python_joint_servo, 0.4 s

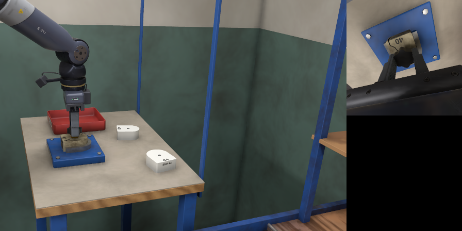R joints -14 30 94 0 55 29, 465 101 876, 1 0 -100, 25 97 0, 34. Torso joints 428. Camera 106 -911 1296, 53 78 -33, 84 -55 7
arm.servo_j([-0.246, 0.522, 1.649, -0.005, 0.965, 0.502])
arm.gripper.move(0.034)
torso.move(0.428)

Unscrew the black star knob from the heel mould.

arm.servo_j([-0.244, 0.528, 1.639, -0.003, 0.975, -0.439])
arm.gripper.move(0.000)
